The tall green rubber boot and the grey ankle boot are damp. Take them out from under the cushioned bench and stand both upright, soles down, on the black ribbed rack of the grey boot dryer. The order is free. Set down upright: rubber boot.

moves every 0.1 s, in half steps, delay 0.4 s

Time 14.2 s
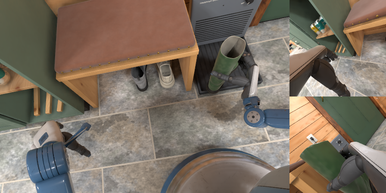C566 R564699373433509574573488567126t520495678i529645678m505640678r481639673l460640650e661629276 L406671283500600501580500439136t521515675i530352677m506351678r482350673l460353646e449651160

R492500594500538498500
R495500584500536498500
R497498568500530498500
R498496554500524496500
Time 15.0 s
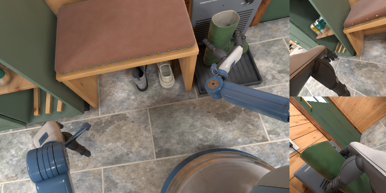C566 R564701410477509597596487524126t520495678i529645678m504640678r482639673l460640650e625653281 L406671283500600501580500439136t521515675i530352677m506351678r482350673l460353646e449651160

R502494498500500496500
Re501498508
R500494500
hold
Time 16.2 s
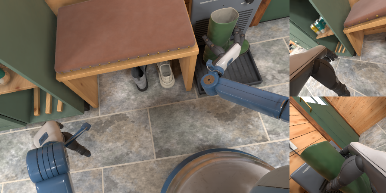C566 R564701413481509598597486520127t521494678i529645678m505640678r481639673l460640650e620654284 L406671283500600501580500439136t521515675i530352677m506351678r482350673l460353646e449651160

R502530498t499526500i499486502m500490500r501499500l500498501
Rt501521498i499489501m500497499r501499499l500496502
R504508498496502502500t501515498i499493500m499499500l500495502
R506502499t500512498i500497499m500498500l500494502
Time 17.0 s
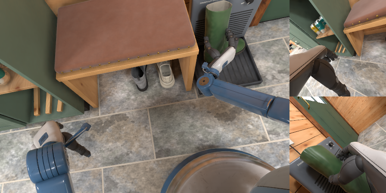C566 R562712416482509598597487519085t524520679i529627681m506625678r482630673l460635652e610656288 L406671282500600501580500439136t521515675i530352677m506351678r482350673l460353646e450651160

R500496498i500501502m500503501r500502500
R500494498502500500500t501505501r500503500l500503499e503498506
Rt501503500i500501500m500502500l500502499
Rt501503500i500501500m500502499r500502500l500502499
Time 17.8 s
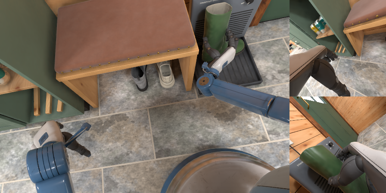C566 R562712416483509598597487518093t523513679i529628681m506626678r482632673l461633653e611656288 L406671283500600501580500439136t521515675i530352677m506351678r482350673l460353646e449651160

Rt500481494i500514493m500512499r500510499l499510495
Rt499488496i500511493m500510497r500510497l498513493
Rt499492496i500513491m500510495r500509495l500509494
Rt499497498r500506496l500506496
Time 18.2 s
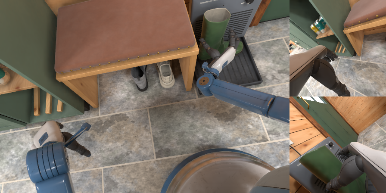C566 R562711416483509598597487518131t522493677i529649676m506642678r482643673l461639650e611656288 L406671283500600501580500439136t521515675i530352677m506351678r482350673l460353646e449651160

Ri500504497l500505497
R499498486t500504502i500496503m500497502r500497502l498502499
R502502460i500492507l499500500
R505504430496498500500i500490508
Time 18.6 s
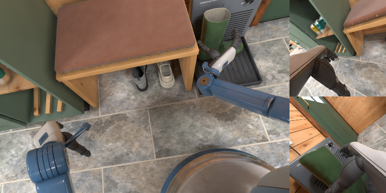C566 R562712416483509598597487518136t522476671i530663667m506656674r482656669l461649645e611656288 L406671283500600501580500439136t521515675i530352677m506351678r482350673l460353646e449651160

R508500408494494497500t500504501i500500499
R505488394488490497500t500512503i500497499m500496501e570484431
R502478388484484496500t500499500i500496502m500499500e590472429
R498464391479480494500e600460434
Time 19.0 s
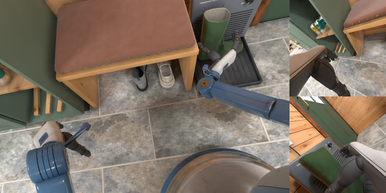C566 R562712411483510598597487519136t521479673i530660671m506654675r482654670l460651643e612657286 L406671283500600501580500439136t521515675i530352677m506351678r482350673l460353646e449651160

R491460398477476493500t500494498m500502500e600452444
R478454407475472493500e591448457
R463456414475470493500e580452470
R448456418475470491500e562458482
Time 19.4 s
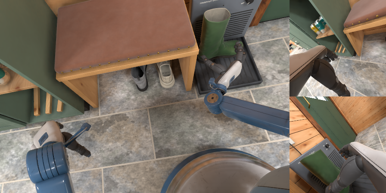C566 R563711390475521595595487527136t521484674i529655673m506652676r482654670l460651643e625654272 L406671282500600501580500439136t521515675i530352677m506351678r482350673l460353646e449651160

R436460423477470491500e545468495
R426466424479470492500e528478499
R419476425483470492500e516488504
R413484428487470493500e503498508
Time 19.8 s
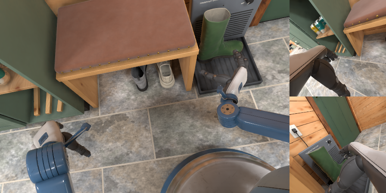C566 R557703371461540583588489546136t521480673i529653674m506654676r482654670l460651643e644644262 L406671282500600501580500439136t521515675i530352677m506351678r482350673l460353646e449651160

R409490432491470493500e493506513
R404496439493470493500e484512520
R399502449495468493500e479516528
R395510465497464494500
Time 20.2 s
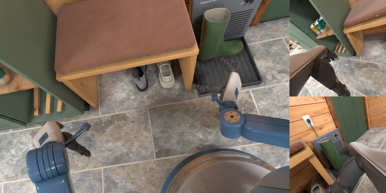C566 R542698355450554568577492563136t521480673i529653674m506654676r482654670l460651643e650639260 L406671283500600501580500439136t521515675i530352677m506351678r482350673l460353646e449651160

R391516484499462494500
R391524506501462494500
R396532529505462494500
R404538548507460495500
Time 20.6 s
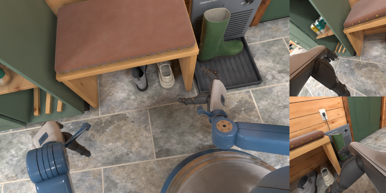C566 R522698343441560554562491578136t521480673i529653674m506654676r482654670l460651643e646642263 L406671282500600501580500439136t521515675i530352677m506351678r482350673l460353646e449651160

R415542563509462495500
R424546574511464495500
R431548581511466495500
R435548586511466495500
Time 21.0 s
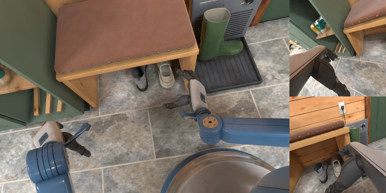C566 R500704344432561540541487590136t521480673i529653674m506653676r482654670l460651643e638647275 L405671282500600501580500439136t521515675i530352677m506351678r482350673l460353646e449651160

R438546590511468495500
R442544590511470493500
R449540585509472493500e443492578
R456534576509476493500
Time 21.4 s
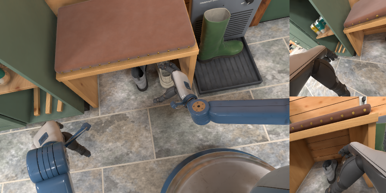C566 R484714358426561527518479596136t521480673i529653674m506653676r482654670l460651643e629648293 L406671283500600501580500439136t521515675i530352677m506351678r482350673l460353646e449651160

R463528566507480493500
R471520547505486492500
R487508527
R497500510
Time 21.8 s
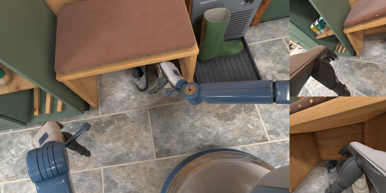C566 R472723374423562516496471596136t521480673i529653674m506653676r482654670l460651643e618648308 L406671283500600501580500439136t521515675i530352677m506351678r482350673l460353646e449651160

hold
hold
hold
hold
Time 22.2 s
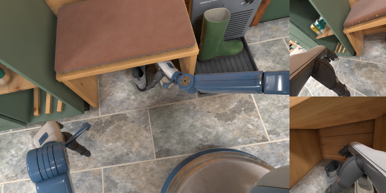C566 R467727381424564511487469594136t521480673i529653674m506653676r482654670l460651643e610647316 L406671283500600501580500439136t521515675i530352677m506351678r482350673l460353646e449651160

hold
R500494502
hold
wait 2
R485514504t500501501i500499501m500498501r500499501l500497502
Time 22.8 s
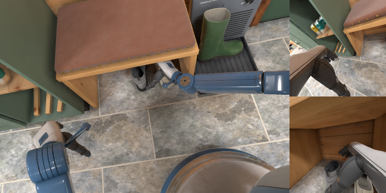C566 R467727382424565511488469594136t521480673i529653674m506653676r482654670l460651643e610647316 L406671282500600501580500439136t521515675i530352677m506351678r482350673l460353646e449651160

R469530511t500504502i500496502m500496502r500496502l500496502
R456542515500498502500t500509502m500497500l500497502
R456546517t500501501i500498501m500499501r500499501
R460544518t500502501i500499501m500499501r500499500
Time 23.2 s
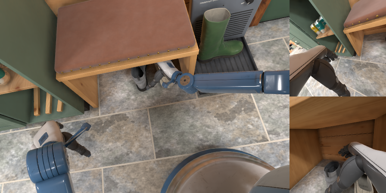C566 R467727382424565511488469594136t521480673i529653674m506653676r482654670l460651643e610647316 L406671283500600501580500439136t521515675i530352677m506351678r482350673l460353646e449651160

R462540516502502498500t500512503i500493502m500496501
R470532517t500501500i500498500m500499500
R475526511500502498500t500495499i501503499
R487514509
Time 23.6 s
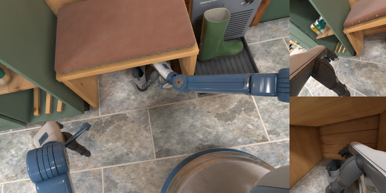C566 R459735385424564510487469594136t521486675i529650676m506650677r482650672l460648646e599650316 L406671283500600501580500439136t521515675i530352677m506351678r482350673l460353646e449651160

hold
hold
Ri500503499
hold
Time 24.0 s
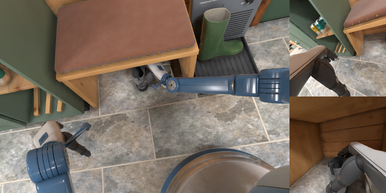C566 R453742388424564511487468594136t521487676i529642679m506649678r482649672l460647646e586651317 L406671283500600501580500439136t521515675i530352677m506351678r482350673l460353646e449651160

hold
Rt500502500i500498500m500498500r500497500l500499501
Rt500505501i500495501m500495500r500494500l500497502
Rm500495500r500494500
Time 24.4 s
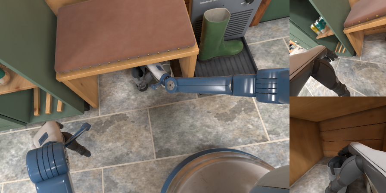C566 R452743388424564511487469594136t521484675i530646678m506649678r482649672l460647646e585651317 L406671282500600501580500439136t521515675i530352677m506351678r482350673l460353646e449651160

Rt500505501i500504499m500495500r500494500
Rt500507501i500508498m500495500r500494500l500497501
Rt500507501m500495500r500494500l500496502
Rt500505500m500495500r500494500l500496502
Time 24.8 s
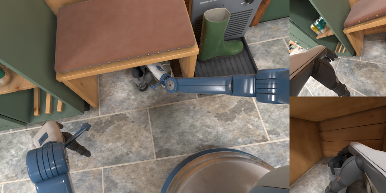C566 R452743388424564511487469594135t522487676i530640679m506646678r482646672l460646647e585651317 L406671282500600501580500439136t521515675i530352677m506351678r482350673l460353646e449651160

Rt500504500m500495500r500494500l500496502
Rt500504499m500495500r500494500l500495502
Rt499500500m500495500r500494500
R500496500m500495500r500494501l500497501
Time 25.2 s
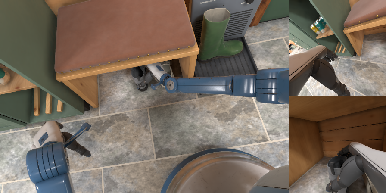C566 R452743388424564511487469594126t522494677i530644678m506640678r483638672l461638651e585651317 L406671282500600501580500439136t521515675i530352677m506351678r482350673l460353646e449651160

Rm500495500r500499501l500498501
Rm500495500l500495502
Rt500508501i500499500m500499500r500505500l500504498
Rt500522502i500492502m500496500
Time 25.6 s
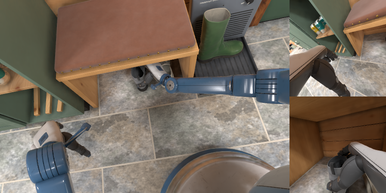C566 R452743388424564511487469594120t522497676i530645678m506633678r483630672l461632653e585651317 L406671282500600501580500439136t521515675i530352677m506351678r482350673l460353646e449651160

Rt501534501i500486503m500492500
Rt501535500i500489503m500489500r500497500
Rm500488499
R500494500
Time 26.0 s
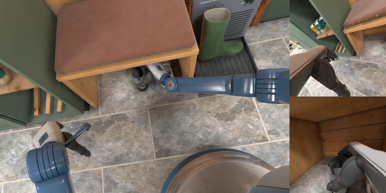C566 R452743388424564511487469594119t522497677i530644679m506631678r482631673l461629654e585651317 L406671283500600501580500439136t521515675i530352677m506351678r482350673l460353646e449651160

R500478500t500534499m500486499
R505464494i499492501m500485499r500498500l499504498
R515458473502494500500e550496499
R532462447502488500500
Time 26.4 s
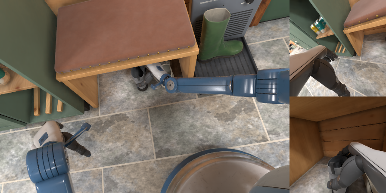C566 R452743388424564511487469594111t522502677i530636681m506632678r482632673l462630654e585651316 L406671283500600501580500439136t521515675i530352677m506351678r482350673l460353646e449651160

R544468426502484502500
R550470413502480502500t499532499m502484499r501497500
R554470409502480502500
R556470407502480502500
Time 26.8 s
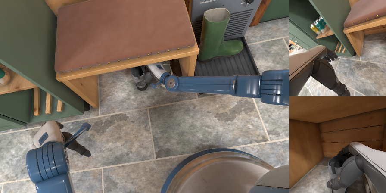C566 R453738386424565510486469594109t523503677i529635680m505633678r482632673l462629654e590651315 L406671283500600501580500439136t521515675i530352677m506351678r482350673l460353646e449651160

R556470407500480502500e580468506
R556470409500480502500t498532499e575464512
R557470416500482502500e571462512
R559472420502484502500
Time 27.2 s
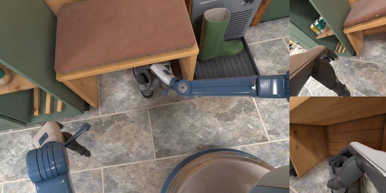C566 R463733370424565501475469592109t523503677i529634680m505633678r482632673l462629654e609648314 L406671282500600501580500439136t521515675i530352677m506351678r482350673l460353646e449651160

R554472429502486504500
R547476441500488504500
R528484465500492502500
R511492487
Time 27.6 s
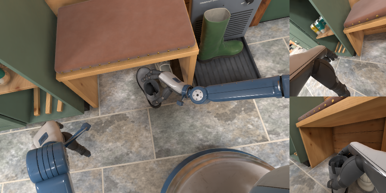C566 R475728352425565492464470588109t522503677i529634680m505633678r483632673l462629654e625642314 L406671283500600501580500439136t521515675i530352677m506351678r482350673l460353646e449651160

Rt497532499i500494501r500497500
hold
hold
R524488478502496502500
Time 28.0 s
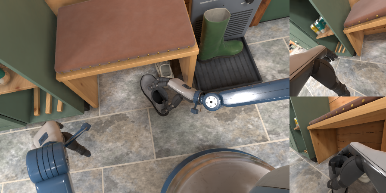C566 R484725339425565487458470586109t522503677i529634680m505633678r483632673l462629654e635636314 L406671283500600501580500439136t521515675i530352677m506351678r482350673l460353646e449651160

R549480457502494502500
R573476439502494500500e558458504
R579472438504494502500e560452504
R587472437e562446505
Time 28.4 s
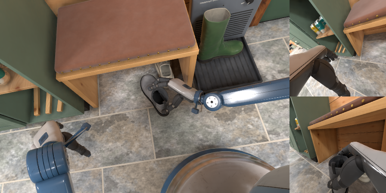C566 R484725339425565486458470586109t521503677i529634680m505633678r482632673l462629654e635636315 L406671283500600501580500439136t521515675i530352677m506351678r482350673l460353646e449651160

R591472437e560444504
R595476440e556444504
R598478444e552442504
R600480448500502502500e548444499
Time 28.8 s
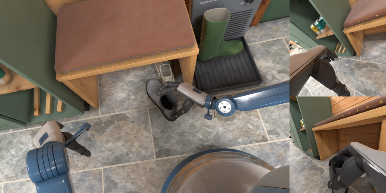C566 R496721330425565484455469584109t521503677i529634680m505633678r482632673l462629654e646628315 L406671283500600501580500439136t521515675i530352677m506351678r482350673l460353646e449651160

R602482452500506502500e545446497
R605486459500510502500
R608490467502514502500
R608494483502520502500
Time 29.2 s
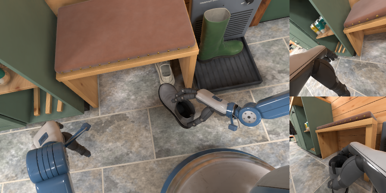C566 R516717318425565484455468583109t521503677i529634680m505633678r482632673l462629654e658617315 L406671283500600501580500439136t521515675i530352677m506351678r482350673l460353646e449651160

R606498505502528500500
R589502532502534500500
R571504552502538500500
R551506568504540502500e512508465
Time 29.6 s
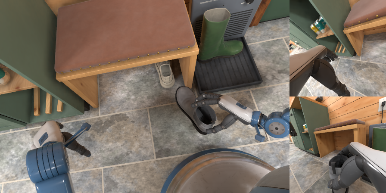C566 R537714310424564489461469587109t520503677i529634680m505633678r482632673l462629654e667606313 L406671283500600501580500439136t521515675i530352677m506351678r482350673l460353646e449651160

R540510575504540500500t500531499m502483499
R530512580504540500500
R524510581502540498500
R520510581504542498500
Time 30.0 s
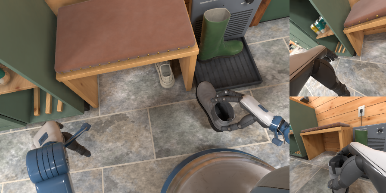C566 R555715316424564505480469593109t520503677i529634680m505633678r482632673l462629654e673601307 L406671282500600501580500439136t521515675i530352677m506351678r482350673l460353646e450651160

R514510578504542498500
R510510574504542498500e480550458
R507508571502542498500
R505510567502542498500
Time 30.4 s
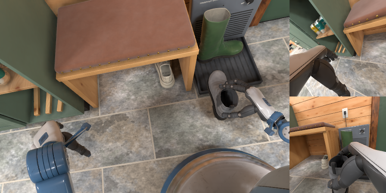C566 R562717333427564525506470595109t521503677i529634680m505633678r482632673l462629654e674605301 L406671283500600501580500439136t521515675i530352677m506351678r482350673l460353646e449651160

R501510564504540498500
R500508560504540496500
R498508558502542496500
R494506554502542498500
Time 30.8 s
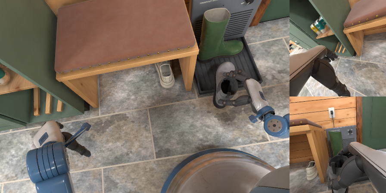C566 R564720349437564544532470590109t521503677i530634680m505633678r482632673l462629654e671613293 L406671283500600501580500439136t521515675i530352677m506351678r482350673l460353646e449651160

R494506554502542498500e434570473
R493506551502540498500
R492506553502540496500
R491506551502540498500
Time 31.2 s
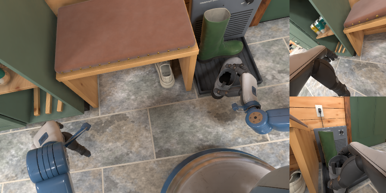C566 R565723362451564559555470578109t521503677i530634680m505633678r482632673l462629654e663625285 L406671283500600501580500439136t521515675i530352677m506351678r482350673l460353646e449651160

R491506551502540498500
R491506549500540498500
R491506547500540496500i499495501r499496501e400554510
R491512543500536496500
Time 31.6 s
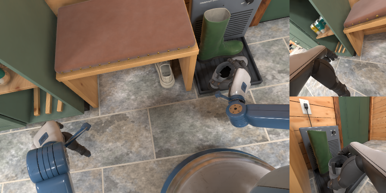C566 R565725373469564570574470560109t521503677i529634680m506633678r482632673l462629654e650638280 L406671283500600501580500439136t521515675i530352677m506351678r482350673l460353646e449651160

R490522537502530498500
R496536522500520498500r500495500
R497544508500508498500
R500542498
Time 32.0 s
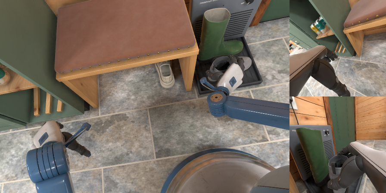C566 R564727384489564576587470538109t521503677i529635680m505633678r482632673l462629654e632650279 L406671283500600501580500439136t521515675i530352677m506351678r482350673l460353646e449651160

R500532498
R500514498
R500502498
hold
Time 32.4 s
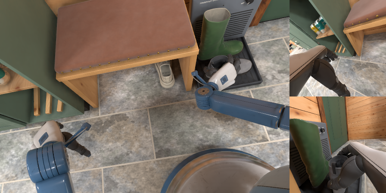C566 R564734389500564577592470525110t521503677i529635680m505633678r482632673l462629654e618655281 L406671283500600501580500439136t521515675i530352677m506351678r482350673l460353646e449651160

hold
hold
R500494498500500496500
R500496498
